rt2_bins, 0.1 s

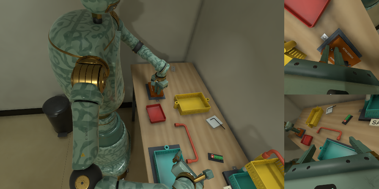R 449 -417 176, 42 68 -61, 68 -68 -29, 110. L 369 122 53, -1 -2 -100, -65 76 -1, 17. Base. Camera 204 -670 861, 5 68 -73, 100 -1 7

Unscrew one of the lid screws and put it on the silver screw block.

0 128 128 128 128 128 128 0 128 128 130 128 127 82 215 128 128 128
